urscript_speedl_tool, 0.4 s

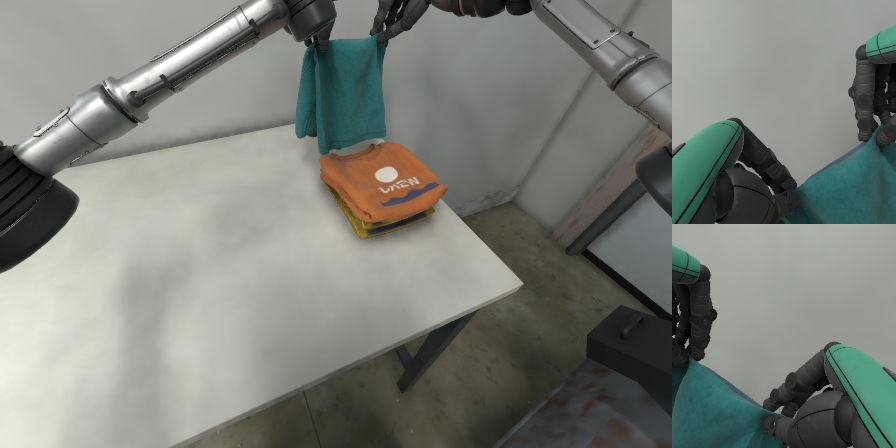R 83 149 609, -53 79 31, -51 -59 62, 1, tips 17 35 126, 26 50 126, 4 53 126, -12 45 120, -28 49 109. L -19 147 557, 9 79 60, 16 59 -79, 0, tips 12 -38 125, 17 -52 126, 4 -53 126, -12 -46 121, -28 -49 109. Base. Head -4 36. Camera 423, 1 74 67, 100 -1 0

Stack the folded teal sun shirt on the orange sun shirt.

speedl(in_tool([0.026, -0.072, -0.023, -0.02, 0.01, -0.01]), a=5) # right
rq_move(255) # right
set_thumb([0.000, 0.000, 0.000]) # right
set_index([0.000, 0.000, 0.000]) # right
set_middle([0.000, 0.000, 0.000]) # right
set_ring([0.000, 0.000, 0.000]) # right
set_little([0.000, 0.000, 0.000]) # right
speedl(in_tool([0.024, 0.071, -0.021, 0.03, 0.01, 0.00]), a=5) # left
rq_move(255) # left
set_thumb([0.000, 0.000, 0.000]) # left
set_index([0.000, 0.000, 0.000]) # left
set_middle([0.000, 0.000, 0.000]) # left
set_ring([0.000, 0.000, 0.000]) # left
set_little([0.000, 0.000, 0.000]) # left
set_base([0.000, 0.000, 0.000])
set_head([0.00, 0.00])
